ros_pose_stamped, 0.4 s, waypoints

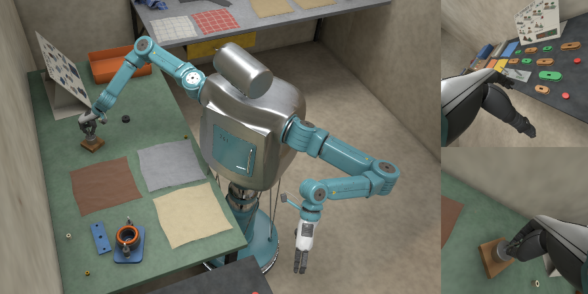R 299 -674 85, 0 0 -100, 53 -85 0, 0, tips 15 39 124, 16 60 125, 7 45 63. L 400 430 282, 0 0 -100, -88 -47 0, 96, tips 15 12 123, 21 -106 124, 4 -106 125. Base. Camera 1127 581 1512, -57 -37 -73, -57 82 3
right_pose: {position: {x: 0.2990, y: -0.6740, z: 0.0846}, orientation: {x: -0.961, y: -0.275, z: -0.002, w: 0.000}}
right_gripper: {position: 0.0000}
right_thumb: {thumb_x: 0.0148, thumb_y: 0.0393, thumb_z: 0.1239}
right_index: {index_x: 0.0156, index_y: 0.0601, index_z: 0.1252}
right_middle: {middle_x: 0.0068, middle_y: 0.0449, middle_z: 0.0632}
left_pose: {position: {x: 0.4005, y: 0.4295, z: 0.2819}, orientation: {x: -0.857, y: 0.516, z: -0.001, w: 0.000}}
left_gripper: {position: 0.0960}
left_thumb: {thumb_x: 0.0152, thumb_y: 0.0120, thumb_z: 0.1231}
left_index: {index_x: 0.0212, index_y: -0.1057, index_z: 0.1242}
left_middle: {middle_x: 0.0041, middle_y: -0.1062, middle_z: 0.1253}
base: {forward: 0.0000, left: 0.0000, turn_left: 0.000}

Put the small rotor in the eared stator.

right_pose: {position: {x: 0.2989, y: -0.6740, z: 0.0934}, orientation: {x: -0.961, y: -0.275, z: -0.002, w: 0.000}}
right_thumb: {thumb_x: 0.0179, thumb_y: 0.0609, thumb_z: 0.1149}
right_index: {index_x: 0.0196, index_y: 0.0397, index_z: 0.1163}
right_middle: {middle_x: 0.0067, middle_y: 0.0453, middle_z: 0.0624}
left_pose: {position: {x: 0.4004, y: 0.4299, z: 0.2823}, orientation: {x: -0.857, y: 0.516, z: -0.001, w: 0.001}}
